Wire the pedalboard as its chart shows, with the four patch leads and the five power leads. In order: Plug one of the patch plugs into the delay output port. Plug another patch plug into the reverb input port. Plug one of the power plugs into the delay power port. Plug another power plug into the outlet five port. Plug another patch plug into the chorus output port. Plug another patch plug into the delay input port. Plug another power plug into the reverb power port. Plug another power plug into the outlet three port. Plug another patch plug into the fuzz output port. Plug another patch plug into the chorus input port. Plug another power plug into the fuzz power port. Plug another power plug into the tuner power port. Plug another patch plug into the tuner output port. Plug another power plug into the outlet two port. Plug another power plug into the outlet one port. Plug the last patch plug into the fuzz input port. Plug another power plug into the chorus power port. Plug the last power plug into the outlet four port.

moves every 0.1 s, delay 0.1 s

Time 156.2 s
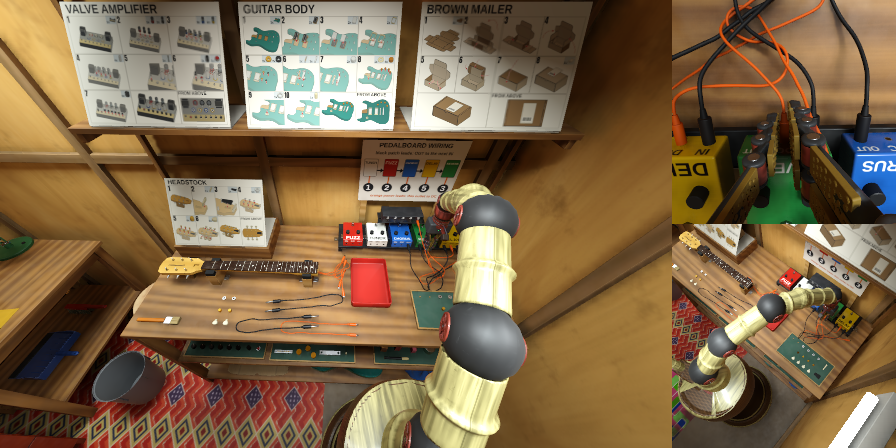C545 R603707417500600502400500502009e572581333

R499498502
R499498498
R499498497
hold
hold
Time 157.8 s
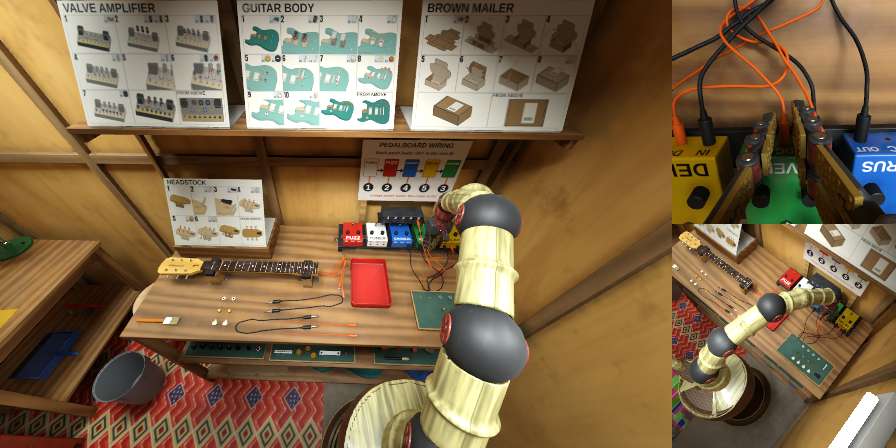C545 R603707416500600503400500502017e571579330

R514463490
R528468486
R543481489499500500500
R553495493498501500500
R556503496
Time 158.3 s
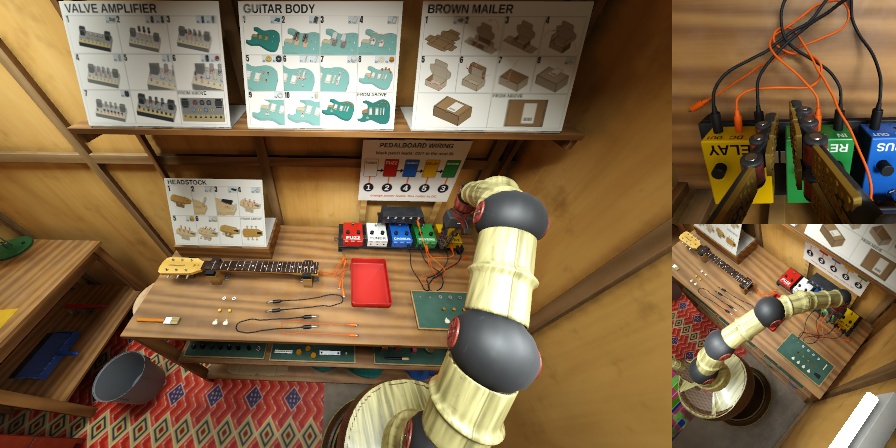C545 R618692412500600503400500503012e576573325

R556503497499501499500
R556502497499501499500
R554504499
R547510509
R538514519500501499500
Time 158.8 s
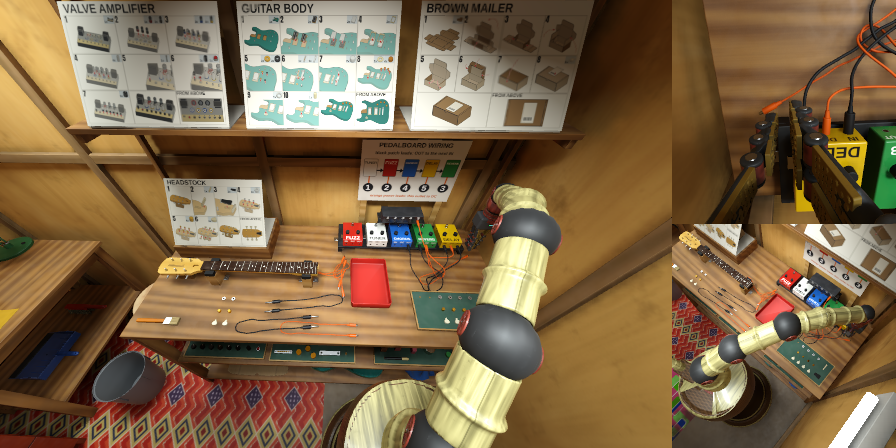C545 R648696411499600501400499504012e592586327

R523515524
R509513523
R500509517
R497505511
R498501505
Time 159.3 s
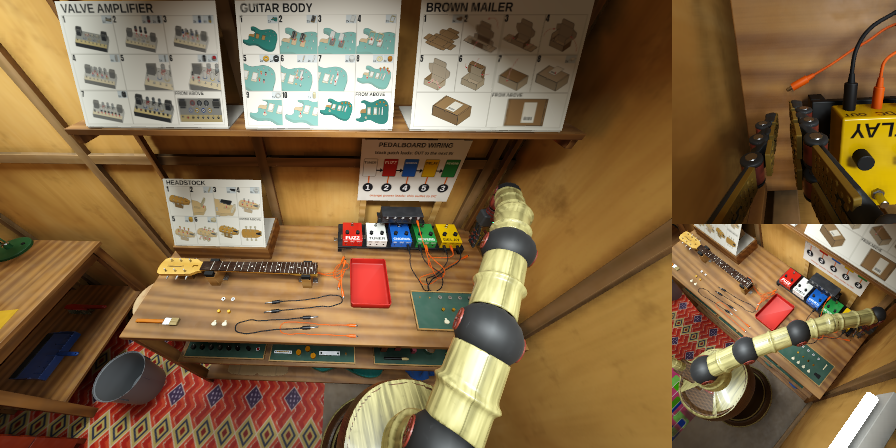C545 R657703421500600500400500505012e599609335

hold
hold
hold
hold
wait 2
R497497498
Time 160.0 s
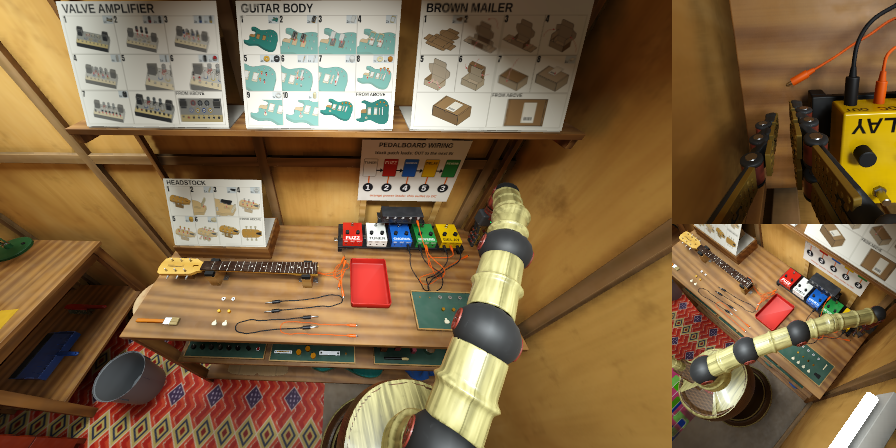C545 R657704423500600500400500505012e599612336

hold
hold
hold
R498513500
R498527501
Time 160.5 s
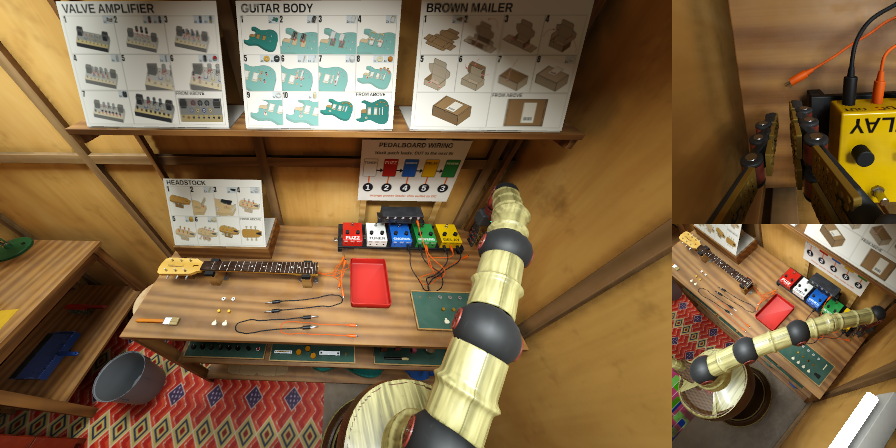C545 R657704423500600501400500505012e599611336

R497532501
R498525501
R498517499
R498510496
R498504492
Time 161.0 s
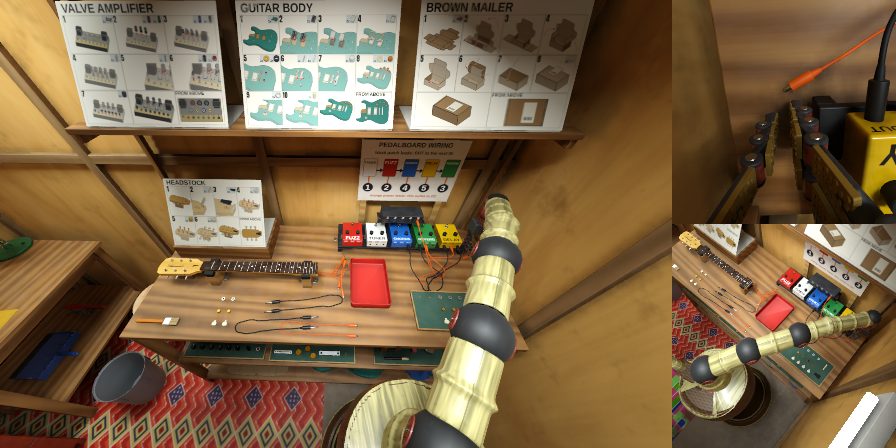C545 R656719424500600500400500505012e600621338

R499500489
R499498486
R498497486
R497497485
R498498486
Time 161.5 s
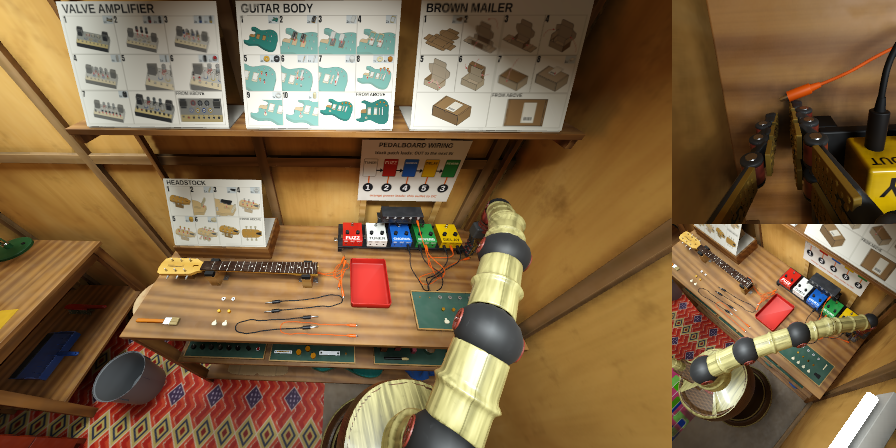C545 R656720419500600501400500505012e600615336

R498498486
R498498487
R499497492
R499498496
hold
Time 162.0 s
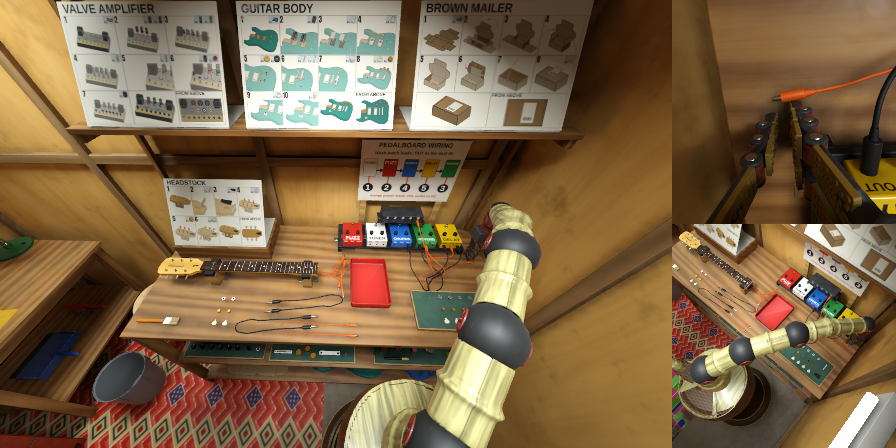C545 R656720413500600501400500505012e600608333

hold
hold
hold
R499497498
R500497499
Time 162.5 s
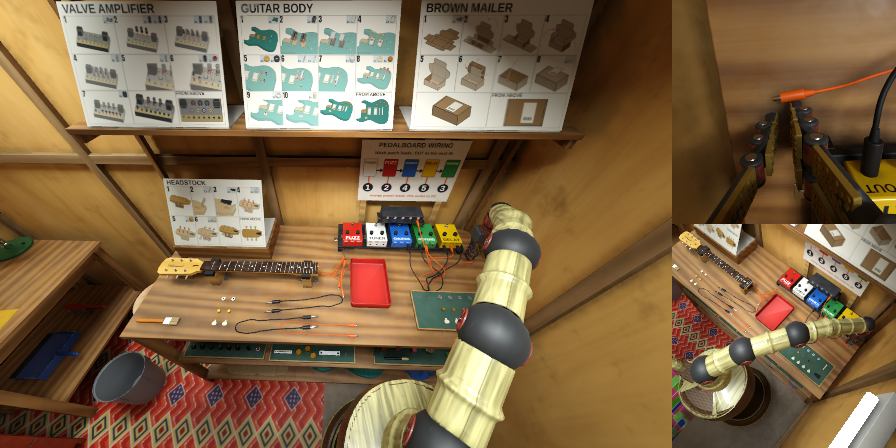C545 R655720413500600501400500505012e600608333

hold
hold
hold
hold
R499486499500504500511
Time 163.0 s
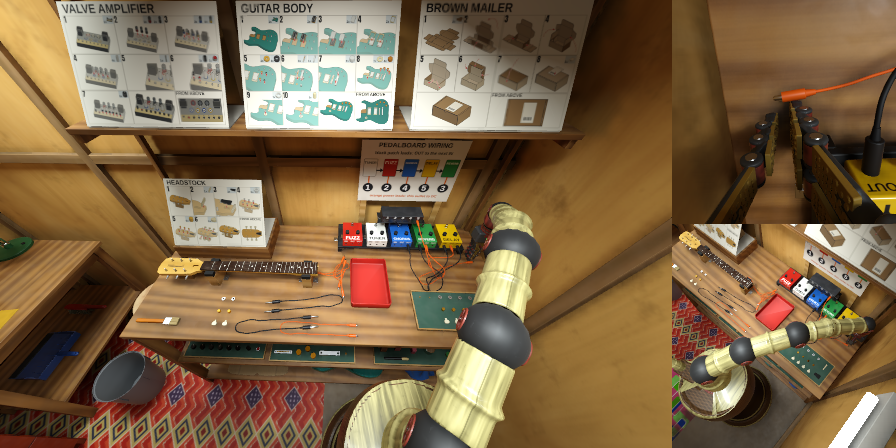C545 R656720413500600500400500505012e600608333

R499475499500510500500
R499475499500523500500
R498484498500536500500
R498488498500541500500
R499489497500542500500
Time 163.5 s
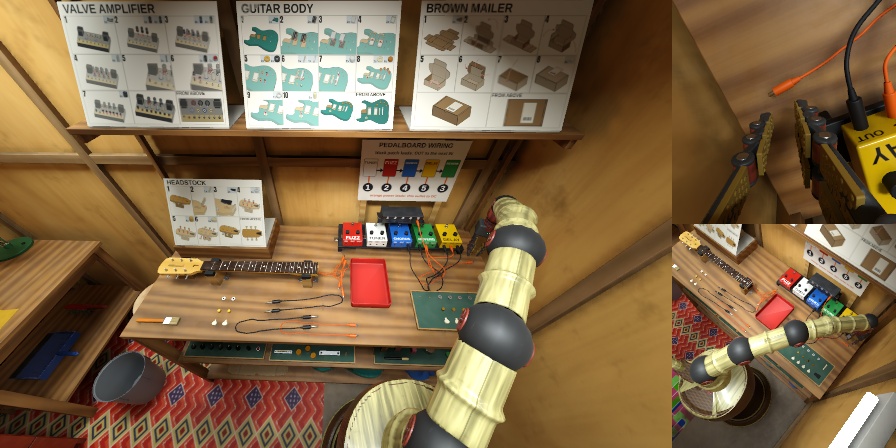C545 R656711414500600500411500545023e599604332

R498490495500543500500
R497491493500542500500
R497492492500542500500
R496494490500542500500
R496495489500541500500
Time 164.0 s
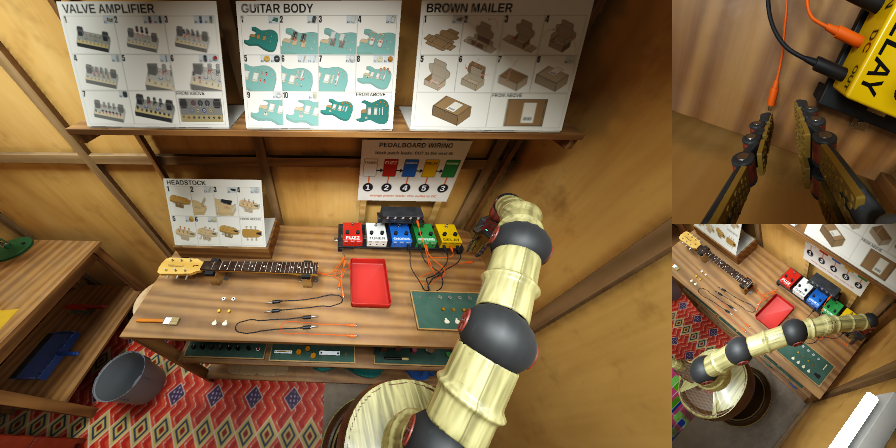C545 R655707411500600500470500596023e598599330

R495496488500537500500
R497497492501522500500
R498498496500507500500
hold
R499498499500500500500
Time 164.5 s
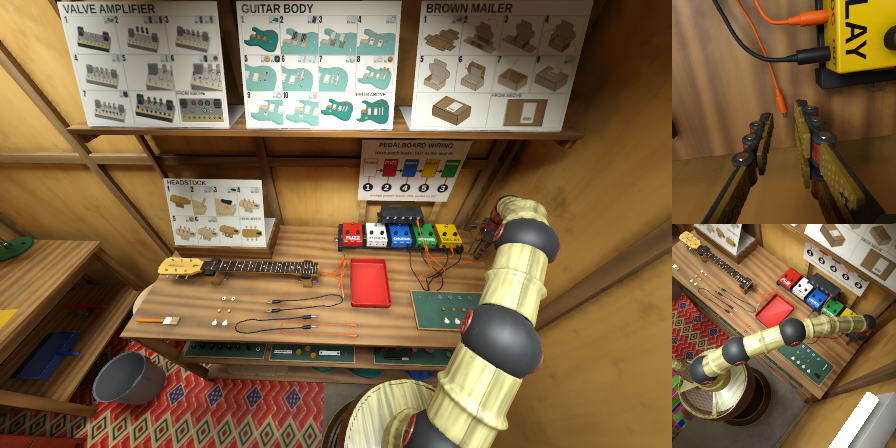C545 R654707408500600500513500599023e597594328

hold
R498499498500498500495
R491511496500489500500
R486523494500481500500
R489525495500485500500
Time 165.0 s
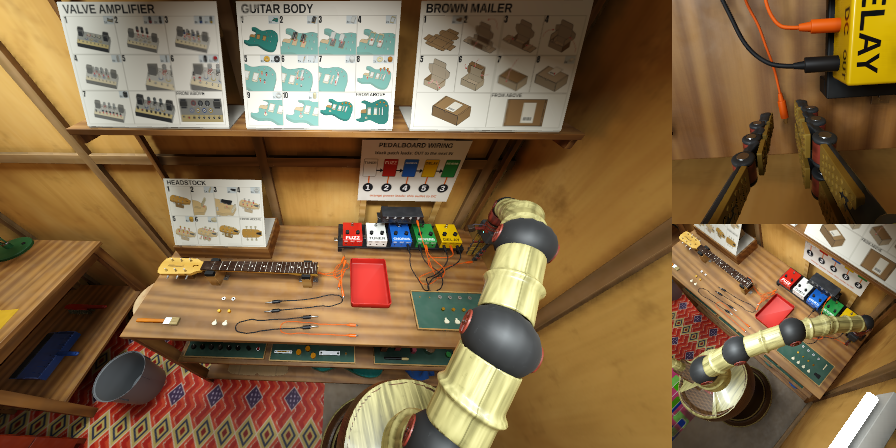C545 R651711407500600500502500600023e597594328

R495520497500493500500
R498515498
R499509499
R499502499
R499499498
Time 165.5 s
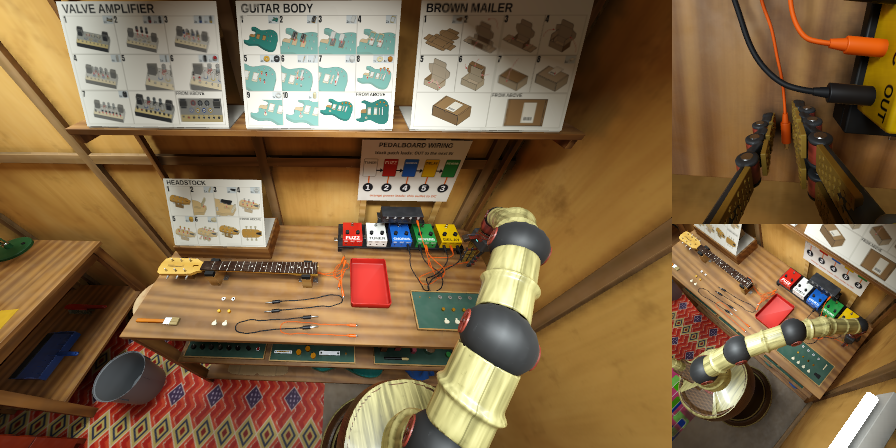C545 R650720406500600500492500600018e597599330

hold
hold
R499499498500500500482
hold
hold
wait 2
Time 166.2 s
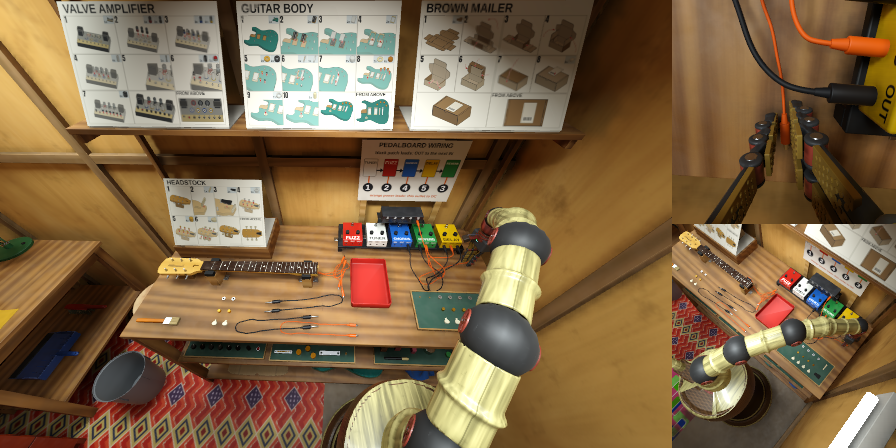C545 R650720406500600500492500600013e597599330

hold
R499498499
hold
hold
hold
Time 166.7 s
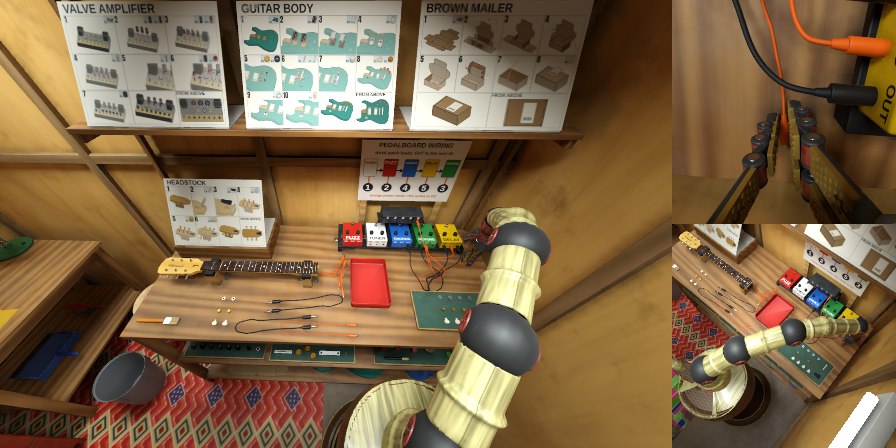C545 R650720406500600500492500600009e597599330

R499482499
R499466499
R499454499501499500500
R497454497500496500500
R492455499499490501500
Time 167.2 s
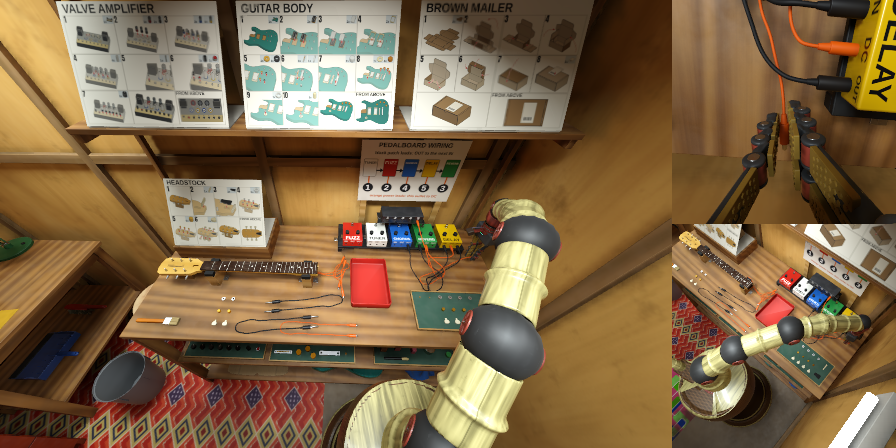C545 R649709406500600501491499600009e595592327

R483459500499482501500
R472466501499476501500
R463471501499473501500
R459477501499470502500
R458481503499468502500
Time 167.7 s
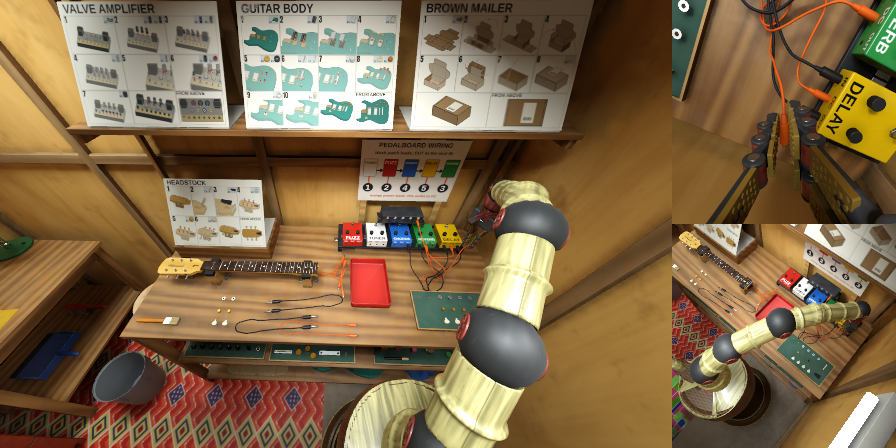C545 R636688407499600500452500588009e587578323

R458484505498467502500
R457486506498467501500
R457487509499468501500
R457489509499469501500
R457490511498471501500
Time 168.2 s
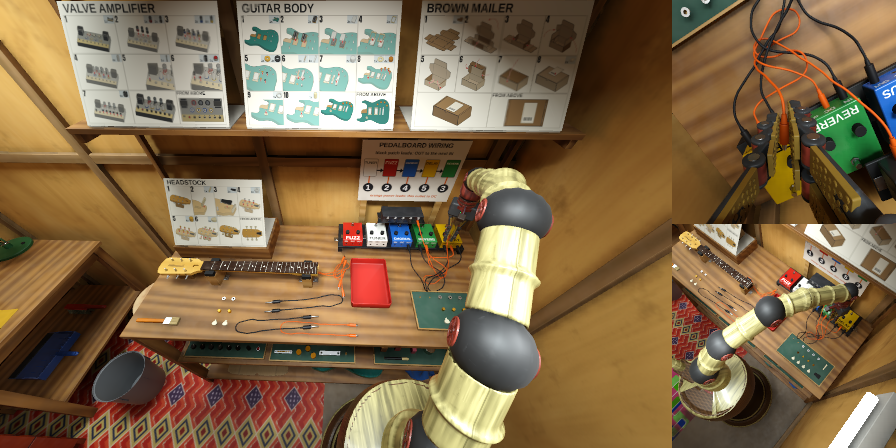C545 R614681411499600496410500543009e576571324

R457491512498473501500
R458494514499478501500
R458497515500484500500
R458500516500491500500
R460503517
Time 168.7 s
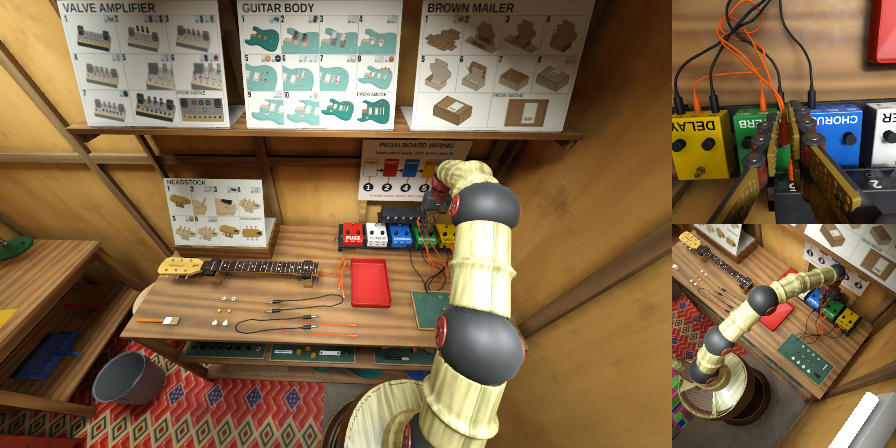C545 R593678418500600493400501505009e565571328

R466505516
R473506514
R481504509
R488502505
R492500503
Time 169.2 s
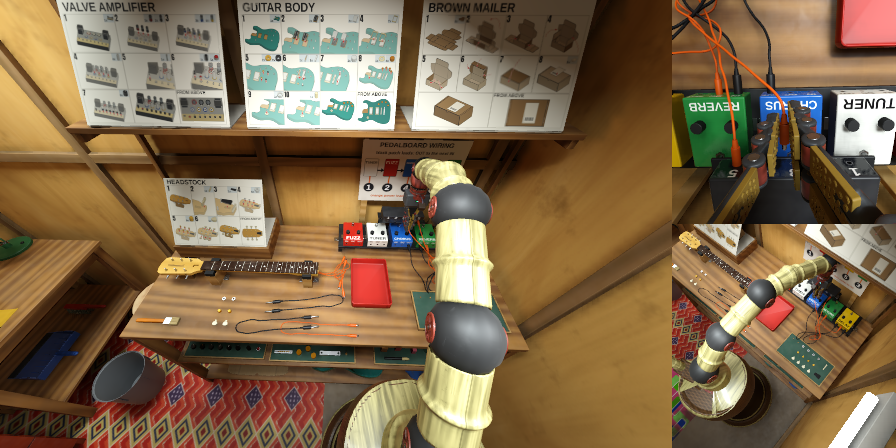C545 R577682427500600493400501502009e558575333

R495500501
R497500500
hold
hold
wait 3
R500502503501500500500
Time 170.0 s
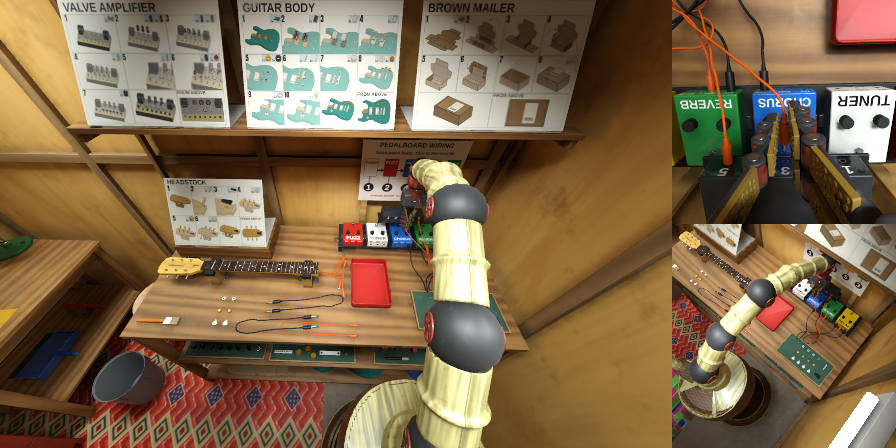C545 R575683428500600493400500502009e557576334

R500506507502500500500
R500506508502501500500
R500502507
R499499506501500500500
R499498505
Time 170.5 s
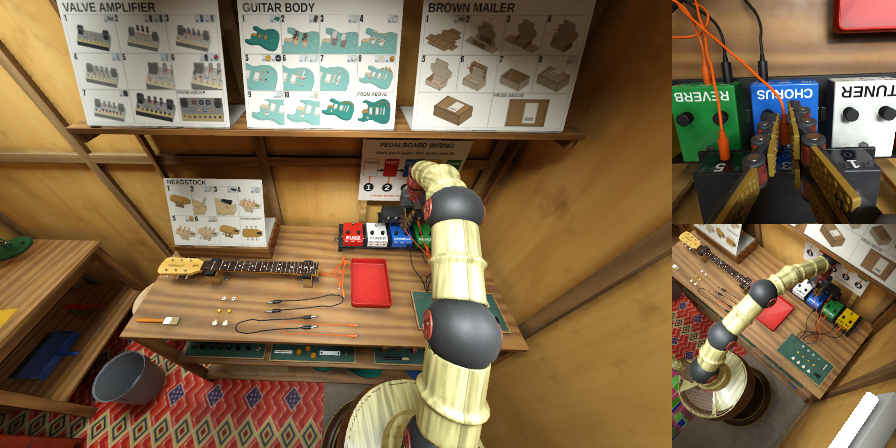C545 R575685431500600495400500503009e557579336

R499497505
R499498504
hold
hold
hold
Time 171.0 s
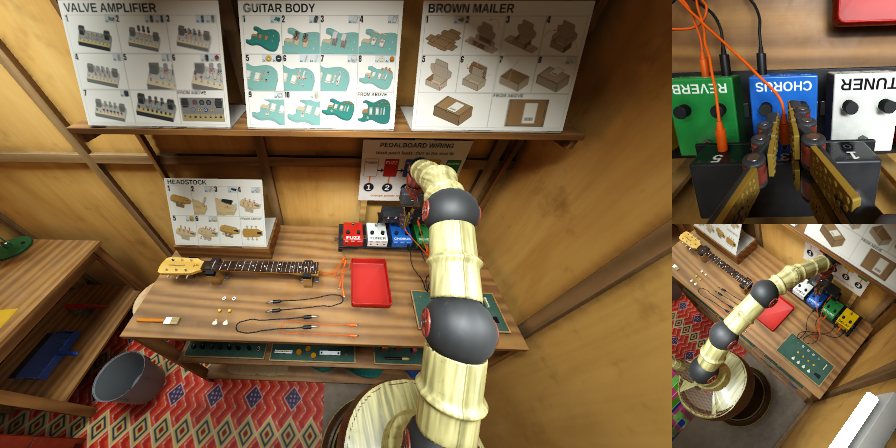C545 R575685434500600495400500503009e557582339

R500498504
R500498507
R500498509
R501498511
hold
hold
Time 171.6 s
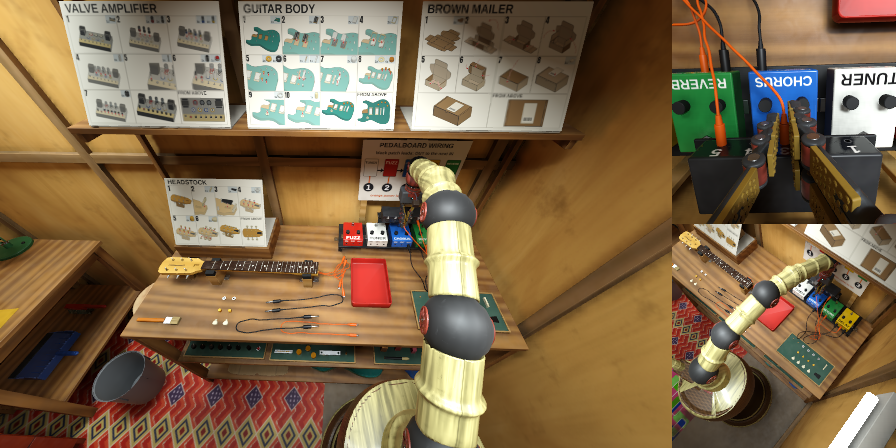C545 R575685437500600494400500503009e558585342

R500497502
R500497498
hold
R500497498
hold
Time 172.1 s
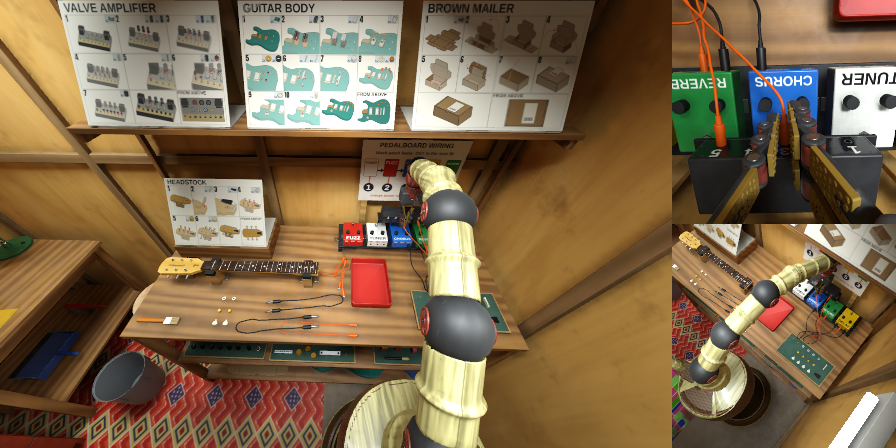C545 R575686436500600495400500503009e557584340

hold
R500497498500500500510
R500497498500500500508
hold
hold
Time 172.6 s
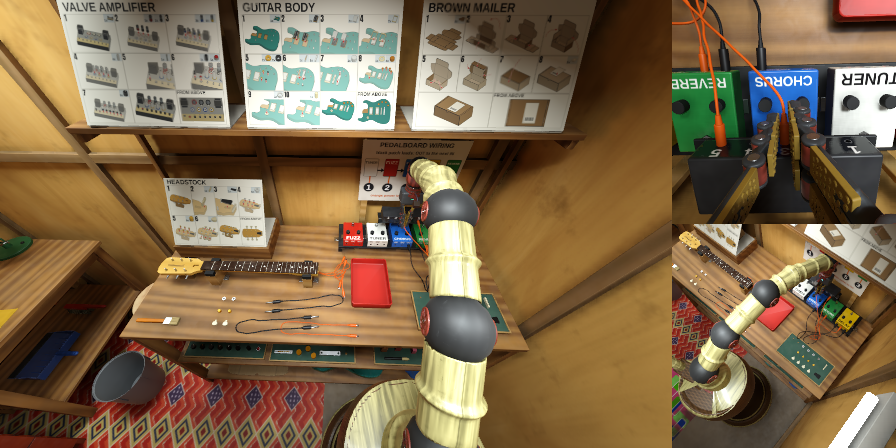C545 R575685436500600495400500503009e557583339

hold
hold
hold
hold
hold
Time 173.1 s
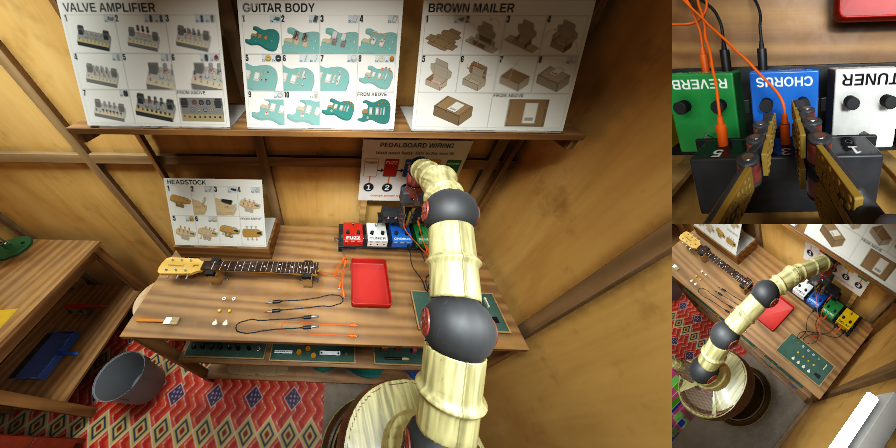C545 R575685436500600495400500503017e557583339

hold
R499482496
R496468492
R482467481501496500500
R465479470500492500500
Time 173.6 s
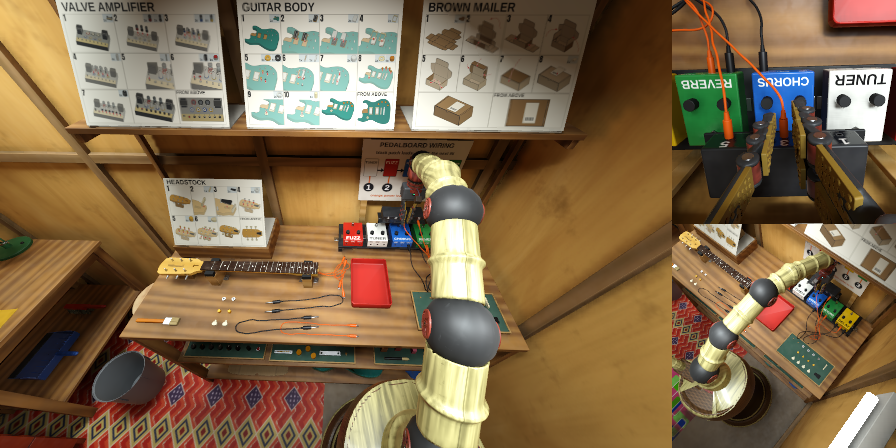C545 R574677433500600496400500502017e557579336

R454488466500489500500
R449495468500487500500
R448500469500485500500
R448500469500483500500
R448500468500481500500
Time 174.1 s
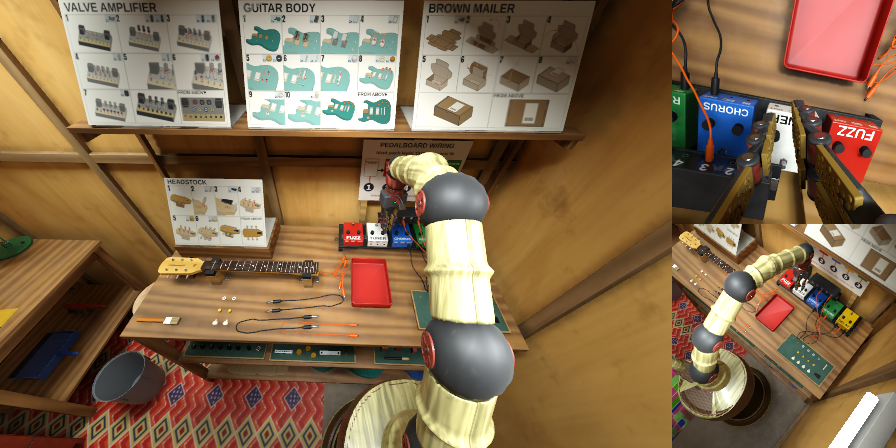C545 R551674419501600497402501481017e545562323

R448499468500480501500
R448500469499479501500
R449500469499478501500
R449501469500478501500
R449500469500478501500
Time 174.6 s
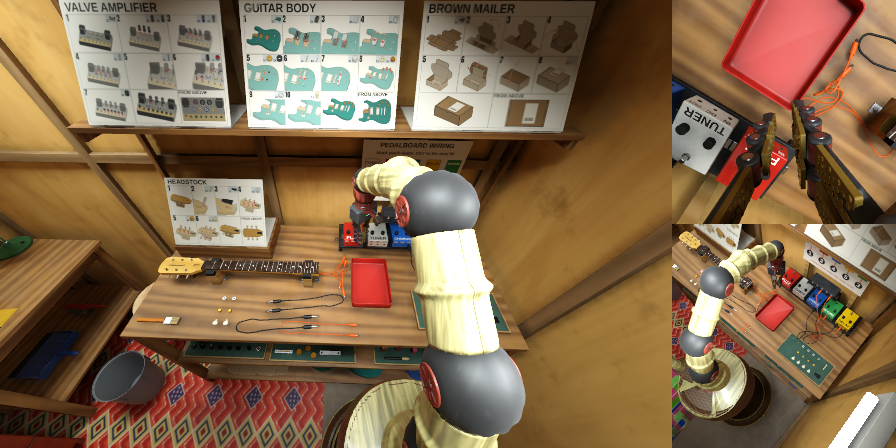C545 R519675401503600498419501442017e533554311

R449500469500477501500
R449500469500477502500
R449500469499477502500
R449500469499478501500
R449501470500479501500
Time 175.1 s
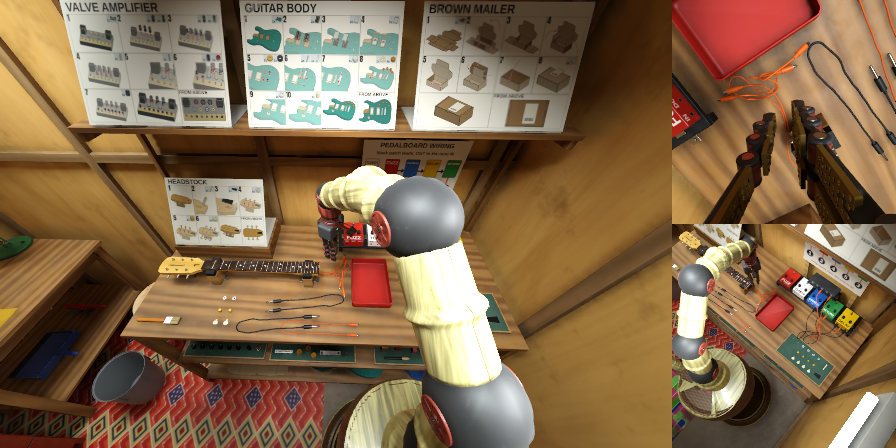C545 R491675385503600500451501413017e522550302

R449501469500479502500
R450503469499480502500
R450507470499481502500
R451513471499482502500
R452518471500484501500
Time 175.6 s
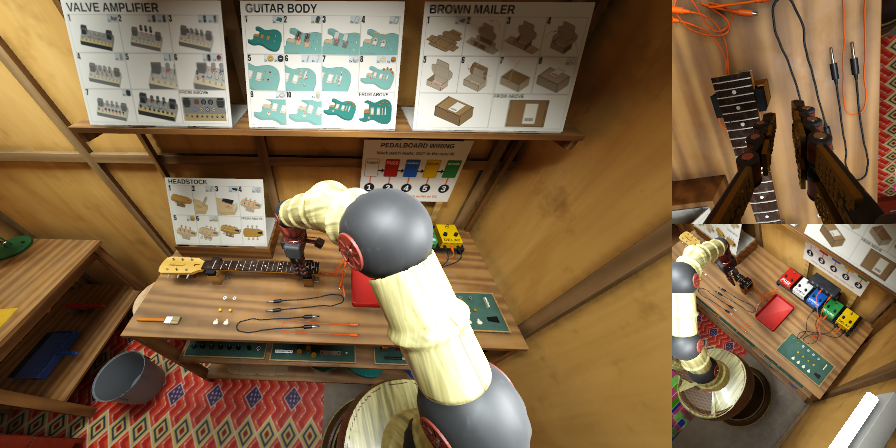C545 R462679369502600500487501401017e511550296

R455524472500486501500
R458528475500488502500
R467527481499492502500
R477523486499496501500
R485516491
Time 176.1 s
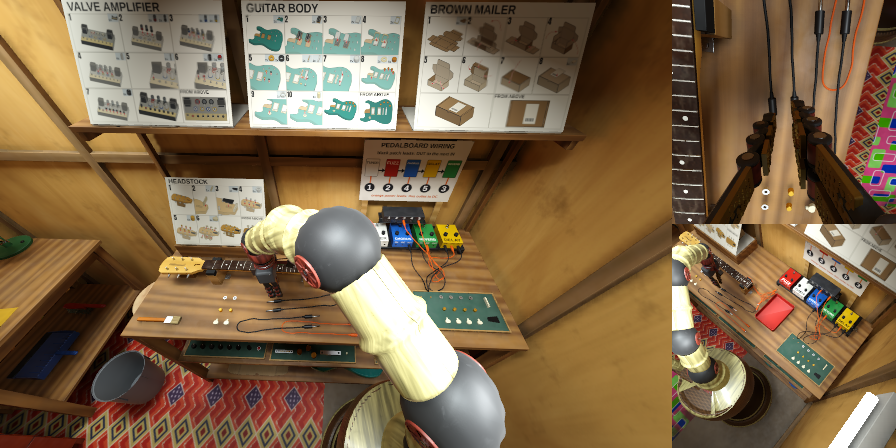C545 R441693356501600500509500400017e498556296

R490510493
R495506495
R497503496
hold
R500499499
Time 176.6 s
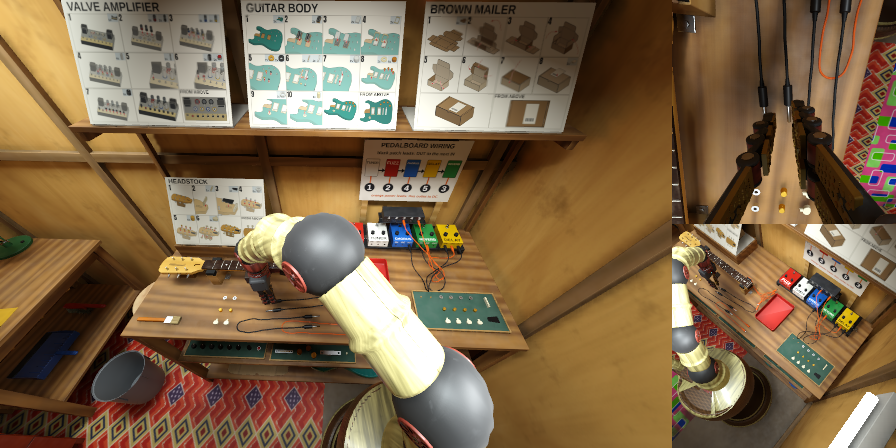C545 R436698353501600500510500400017e493560296

hold
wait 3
R502498499
R503498500
hold
hold
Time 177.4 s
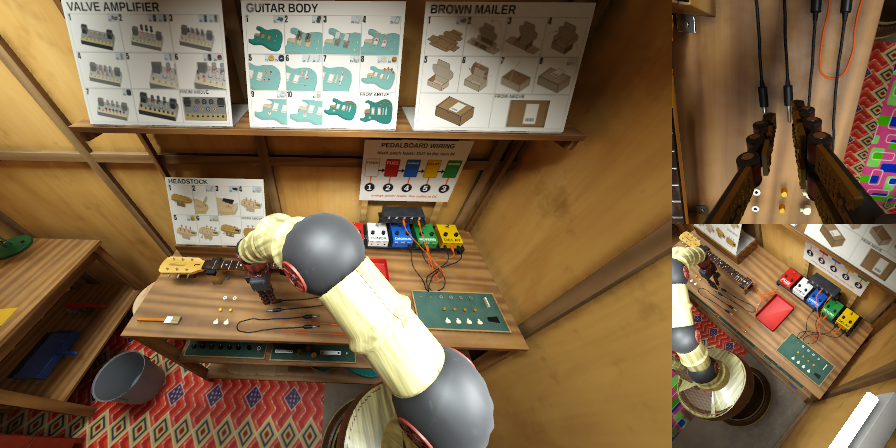C545 R436698353500600500510500400017e493560296

hold
R507513497501500500511
R512527496
R513535496
R510534497
R506528497
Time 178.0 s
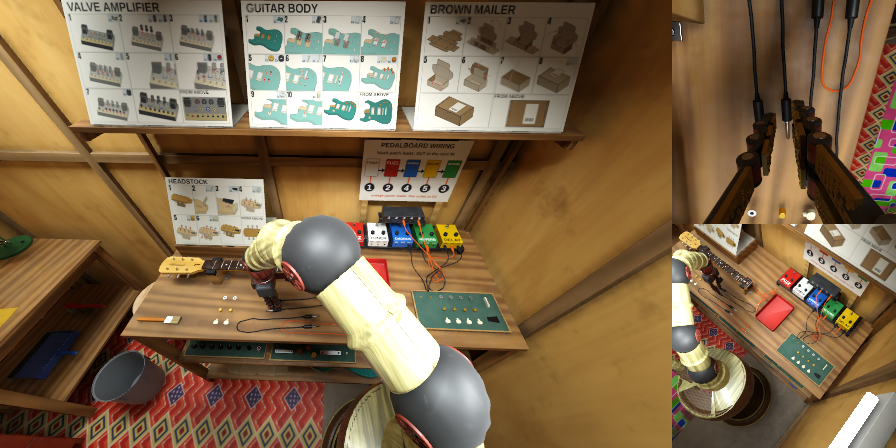C545 R439709353501600500510500400018e492564299

R503519498500500501500
R501512499
R501507500
R501503500
hold
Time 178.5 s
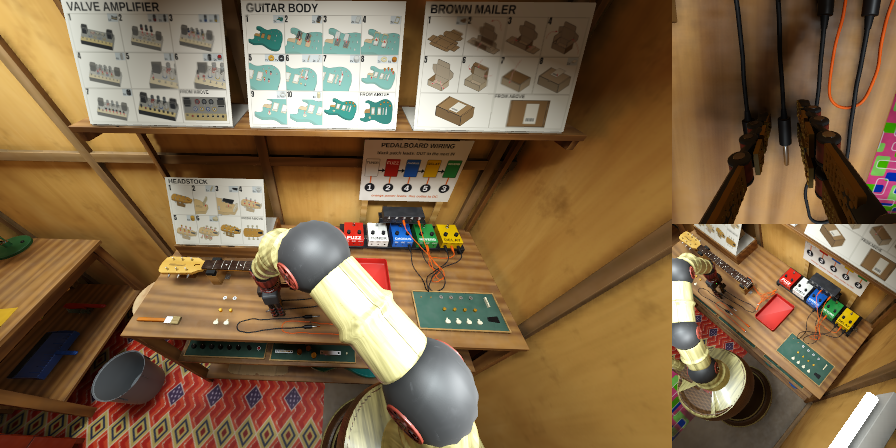C545 R441719352500600500510500400028e489569302

hold
R502501499500500500490
R502501499500500500490
R502501499500500500490
hold
R502501498500500500490
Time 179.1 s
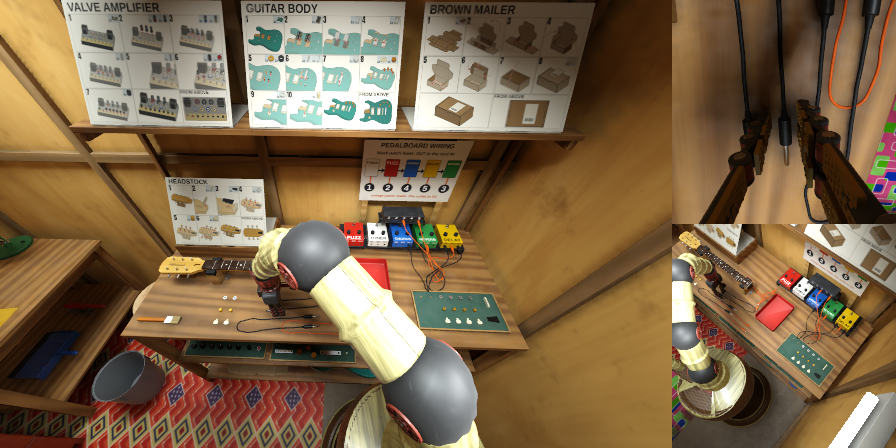C545 R441719352500600500510500400025e489570303

R502501498500500500481
hold
hold
hold
hold
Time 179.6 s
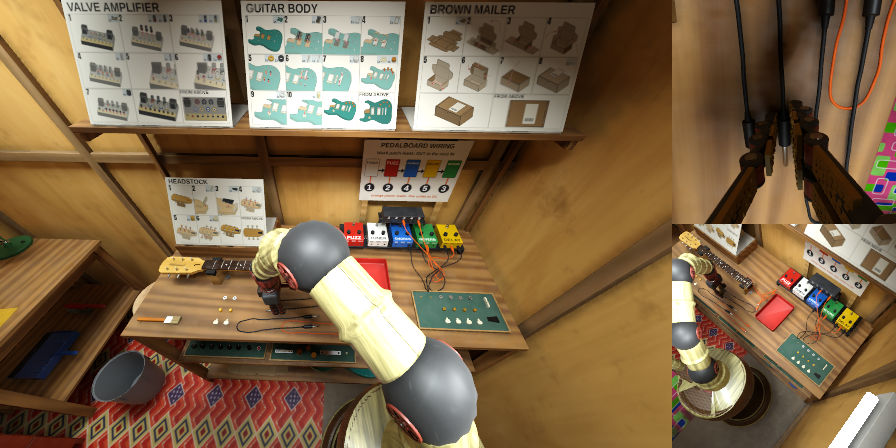C545 R441720352500600500510500400013e489570303

hold
hold
R497485499500501500500
R491469500500503500500
R480456503501509500500
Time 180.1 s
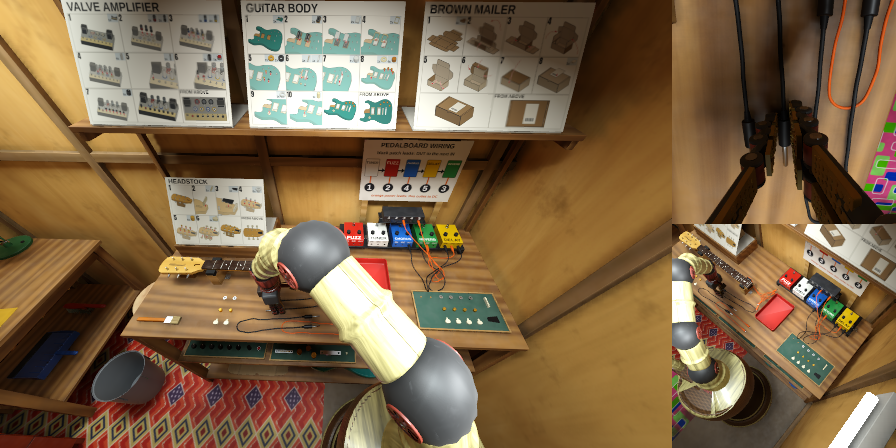C545 R440718352500600500509500400012e489569302

R477452506500515500500
R495454515500519500500
R522459523499521500500
R542467526499521500500
R550473525500522500500
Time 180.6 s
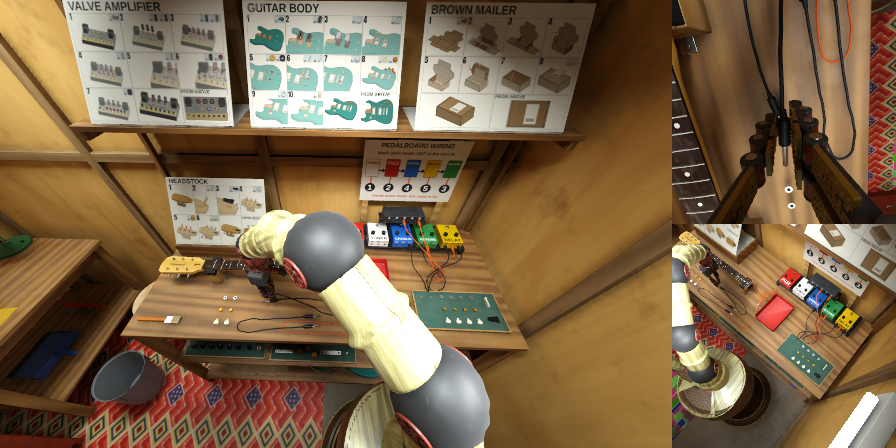C545 R438695359500600500481500402012e496560298

R551479523501527499500
R548482520500532499500
R542486518500536499500
R538487517500539499500
R537488515500540499500
